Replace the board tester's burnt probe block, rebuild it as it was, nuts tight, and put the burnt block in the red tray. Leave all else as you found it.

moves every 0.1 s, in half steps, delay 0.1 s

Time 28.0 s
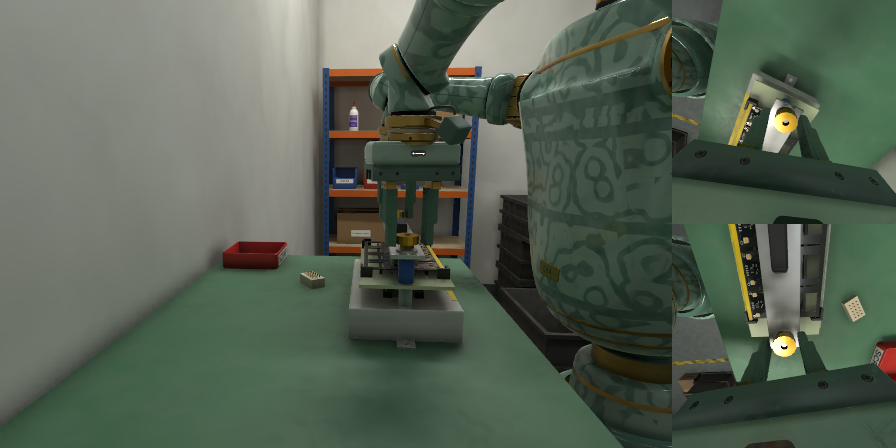C510 R531531444500600500401500511038e538466515 L528532388500600500400500506039e539463318

R500498500500616502500 L500500500500616500500
R502500500500616500500 L500500500500616500500
R502500500500616500500 L502500500500616500500
R500500500500616502500 L502500500500616500500
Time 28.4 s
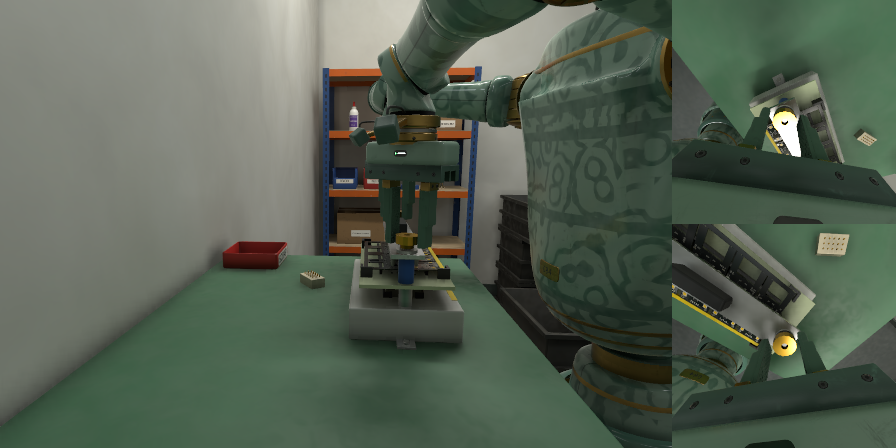C510 R531531444500600500445500584038e538472516 L528532388500600500441500581039e538470317

R502500500502616500500 L502500500500616502500
R502500500502616500500 L500500500500616502500
R500500500500616500500 L500498500500616500500
R500500500500616500500 L502498500500616500500
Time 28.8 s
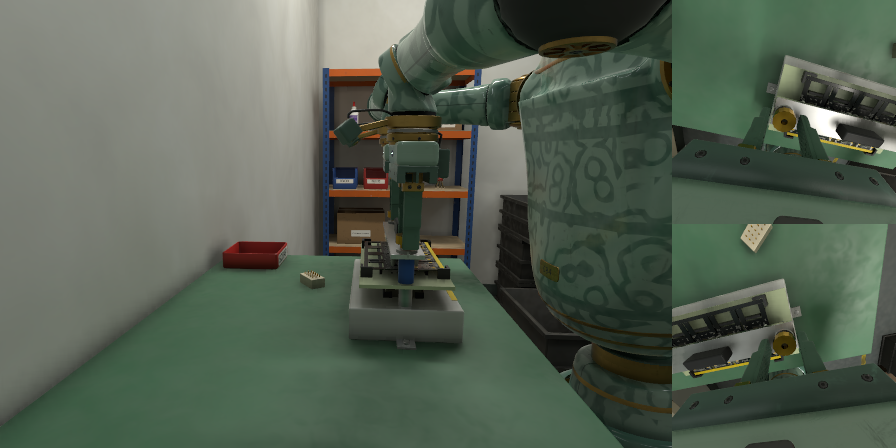C510 R531531444500600500529500596038e538478516 L528532388500600500525500597039e538478316

R502500502502616500500 L502500502500616500500
R502498500502616500500 L500500500500616500500
R502498500502616502500 L500500500500616500500
R502500500502612502500 L502500500500612502500e503540505
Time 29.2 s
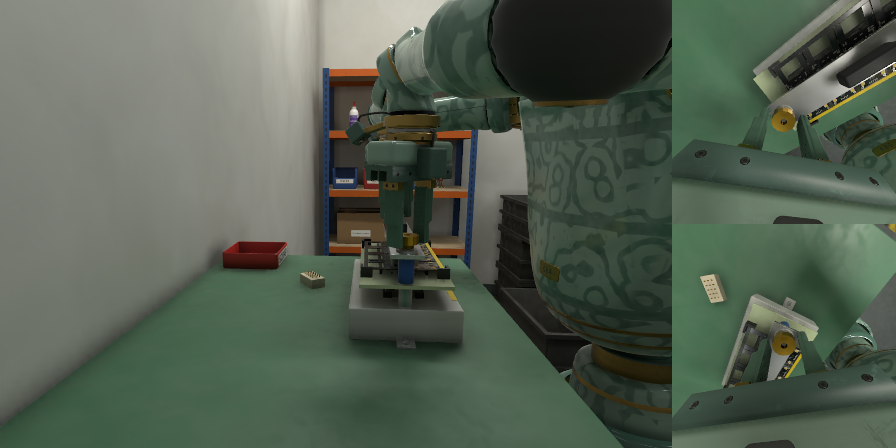C510 R531531444500600500596500528038e538485515 L528532388501600500594499533039e539485317

R502500500500598500500 L502500500500598502500
R502500500500574500462 L500500500498574500461
R500500500500542500500 L500498502498542500500
hold
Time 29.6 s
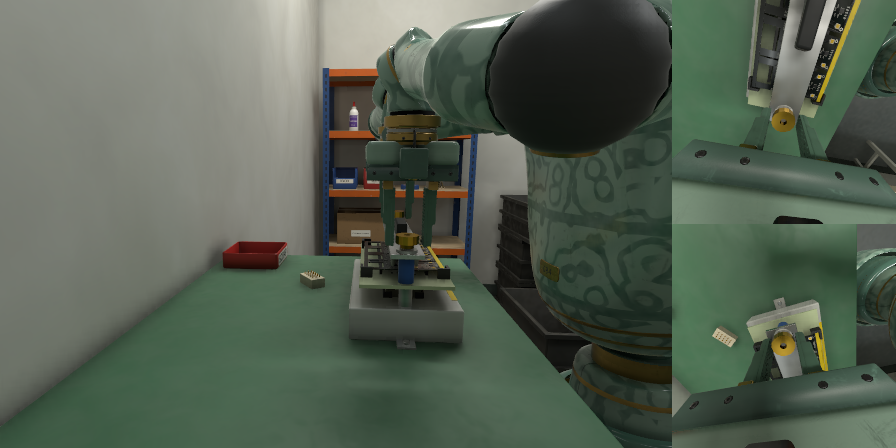C510 R531531444500600500599500483029e539490515 L527532388500600500599500488029e539491318

hold
hold
hold
R502500500500470500500 L502500502500470500500
R502500500500438500500 L504500501500438500500
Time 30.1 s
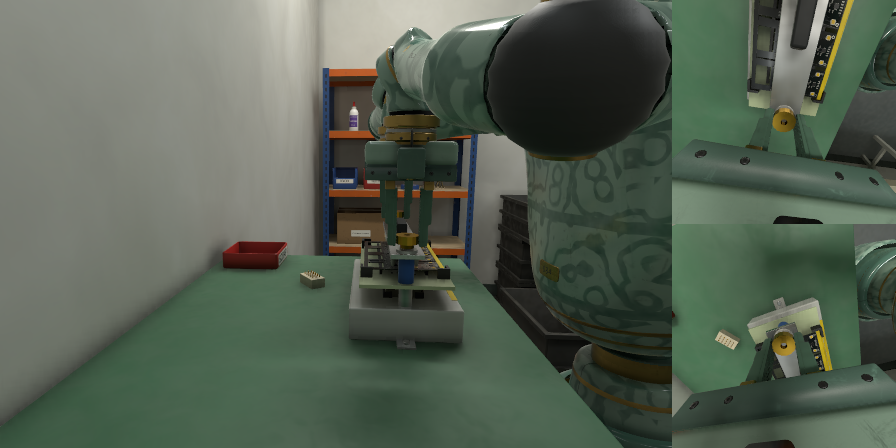C510 R531531444500600500600500491028e539489515 L527532388500600500600500495029e539490318

R502500500500412500500 L504500501502410500500
R502500500500394500500 L504500501502392500500e499472494
R502500500500384498500 L502500502500382500500
R502500500500384498500 L502500502500380500500
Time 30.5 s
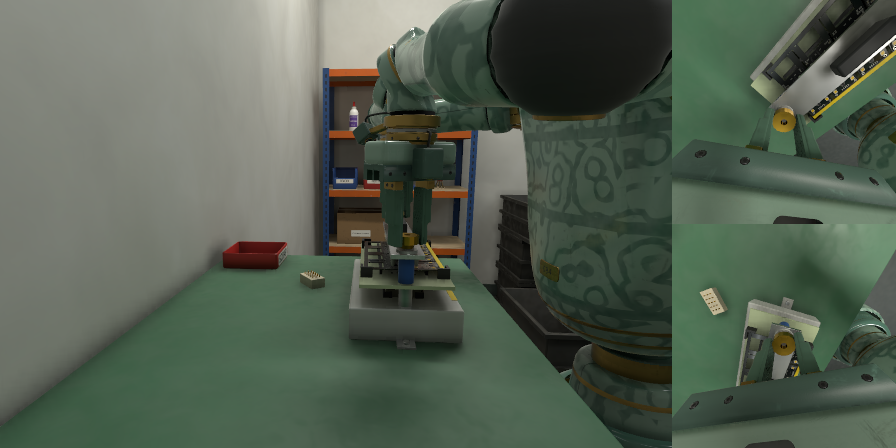C510 R531531444500600500578500562028e538482516 L528532388500600500576500565029e538483317

R500500500500384498500 L502500502502380500500
R500500500500382498500 L502500502502380500500
R500500500500384500500 L502500502502382500500
R500500500498384500500 L502500502502382500500
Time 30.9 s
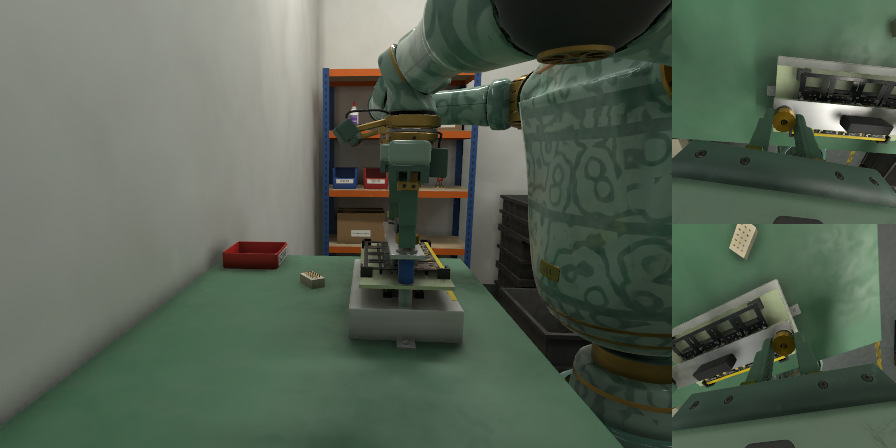C510 R532531444500600500503500600028e538476516 L528532388499600500499500600029e538475317

R500500500498384500500 L504500499502382500500
R500500498498384500500 L504500499502382500500
R500500498498384500500 L504500499502382500500
R500498498500384500500 L504500499502382500500
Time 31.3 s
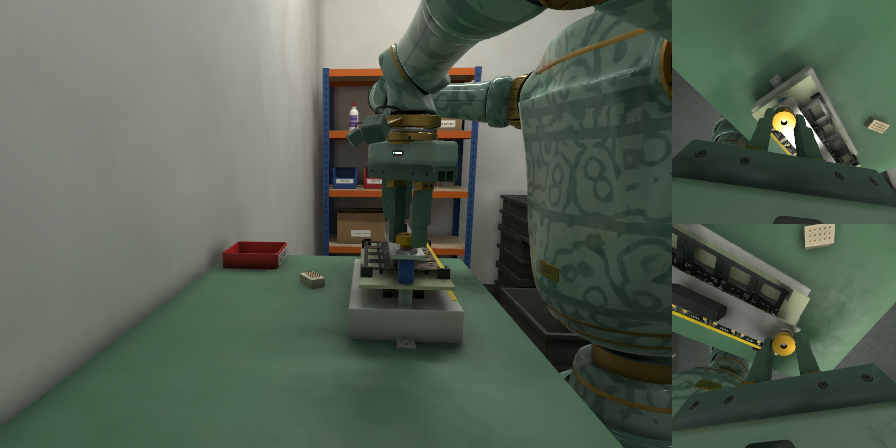C510 R532531444500600500425500566028e538469516 L527532388499600500422500563029e538467317

R500498498500384498500 L504500499502382500500
R500498498498382498500 L504500499502382500500
R502498498498382498500 L504500499502382500500
R502498498498384498500 L504500499500382500500
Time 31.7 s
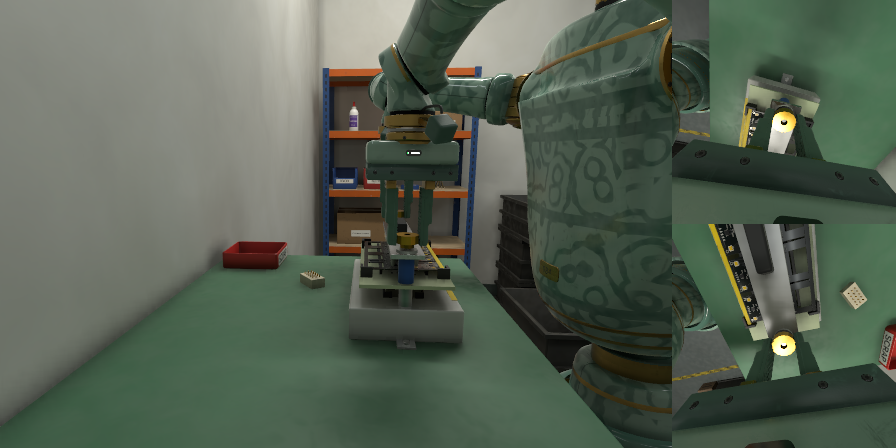C510 R531531444500600500401500484028e539464515 L527532388499600500402499480029e539459319

R502498498500384498500 L504500499500380500500e504470507
R502498498500384498500 L506500499502382500500
R502498498500384498500 L506500499502382500500
R502498498500384498500 L506500499500382498500
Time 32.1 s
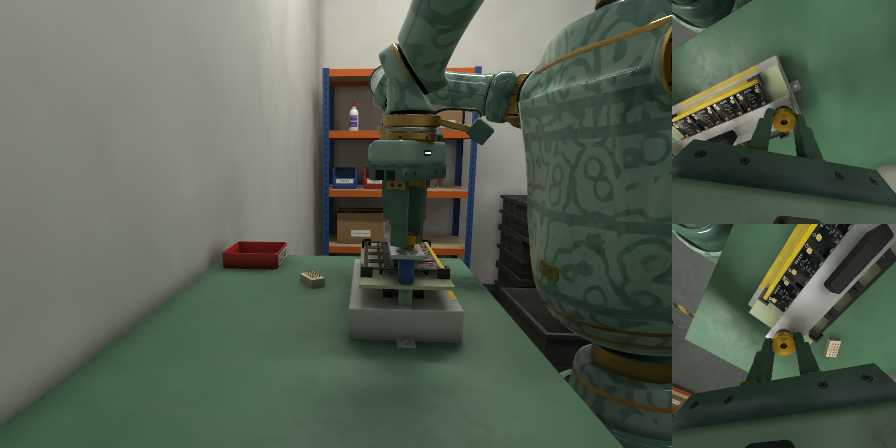C510 R531531444500600500449500414028e539459514 L527532388499600500453500412029e540452321

R502498500500382498500 L506500499500382498500
R502498500500386500500 L506500499502386500500
R502498500500404500500 L506500499500400500500
R502498500500426500510 L506500499500422498510
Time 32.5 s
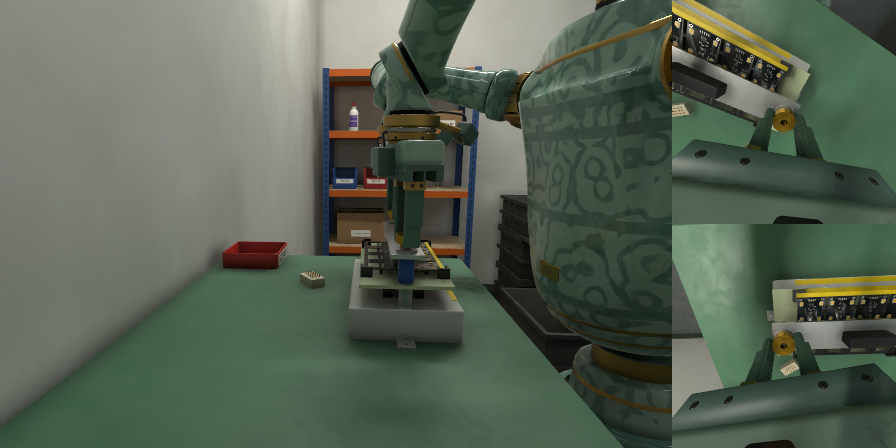C510 R531531444500600500528500404028e540456513 L527532388499600500533500405029e542444325

R502498500500458500500 L506500499500456498500
R502498500500484500500
hold
R500500500500506500500 L500500500500504500500
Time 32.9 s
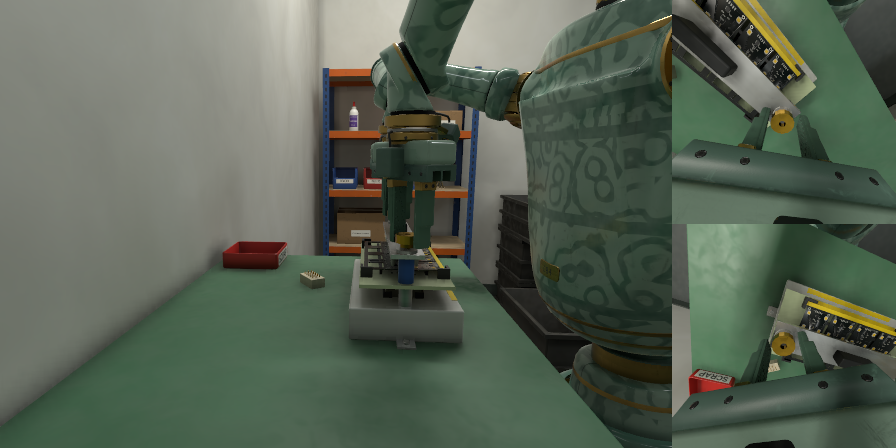C510 R531531444500600500546500411038e540455512 L528532388501600499550499413039e542442326

R502500500500530500500 L500500500500528502500
R502500500500560500500 L500498500500558500500
R500500500500588500500 L502498500500588500500
R500500500500606500500 L502500500500608500500
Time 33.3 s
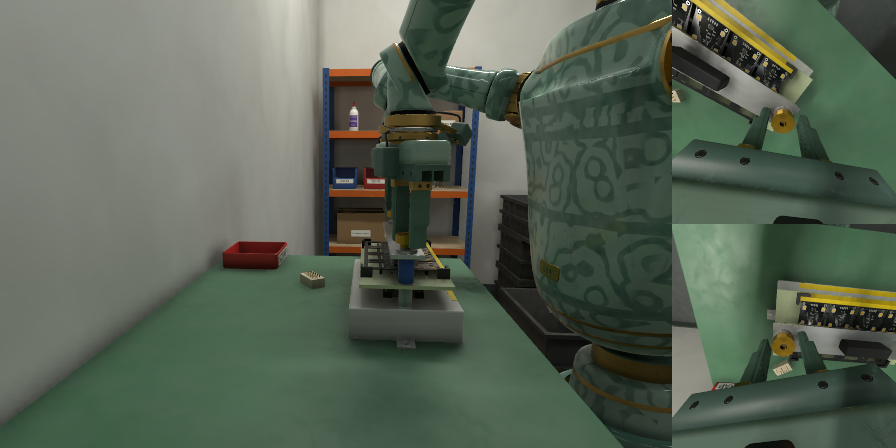C510 R531531444500600500507500400038e539457513 L528532388500600500512500401039e541446324

R502498500500614500500 L500500500500614500500
R502498500500616500500 L500500500500616500500
R500500502500616500500 L500500500500616500500
R500500502500618500500 L502500502500616500500
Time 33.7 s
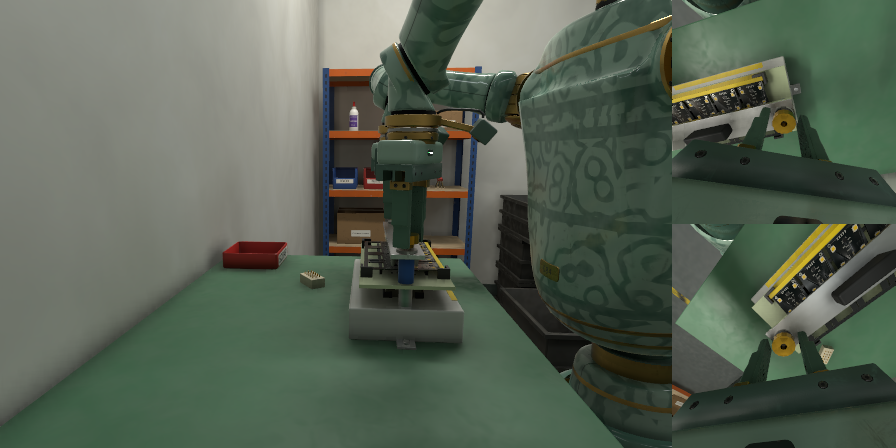C510 R531531444500600500428500430038e539461514 L528532388500600500431500427039e540455320

R502500500502618502500 L500500502500616500500
R502500500502616502500 L500500500500616500500
R502500498500616500500 L502498500500616500500
R500500500500616500500 L502498500498616500500
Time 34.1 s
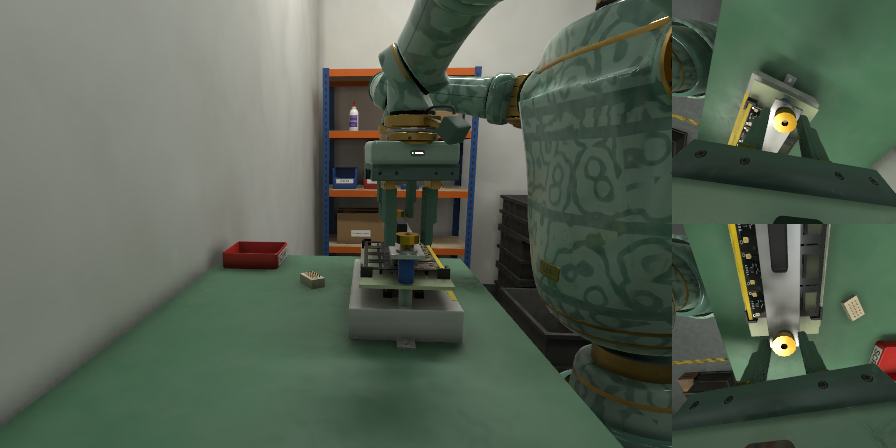C510 R531531444500600500401500511038e538466515 L528532388500600500400500506039e539463318

R500500500500616500500 L500500500498616500500
R502498500500616502500 L500500500500616500500
R502498500502616502500 L502500500500616500500
R502500500502616500500 L502500500500616500500
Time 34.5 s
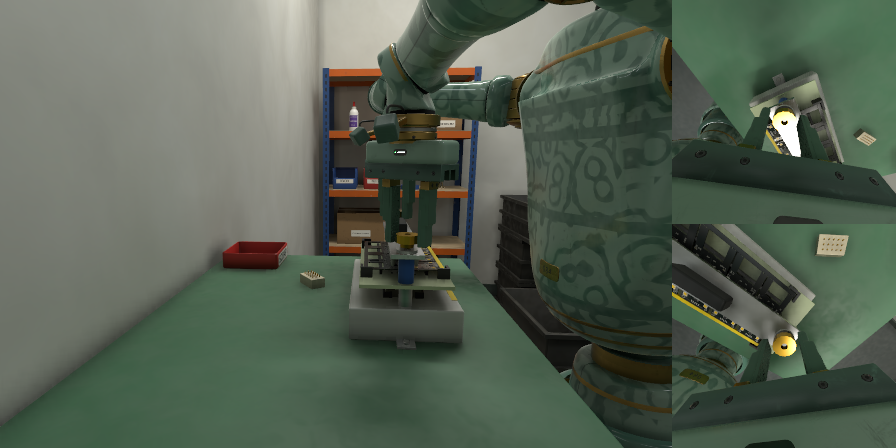C510 R531531444500600500445500584038e538472516 L528532388500600500441500581039e538470317

R502500500500616500500 L500500500500616500500
R500500500500616502500 L500500500500616500500
R500500500500616500500 L502500500500616502500
R502500500500616500500 L502500500500616502500
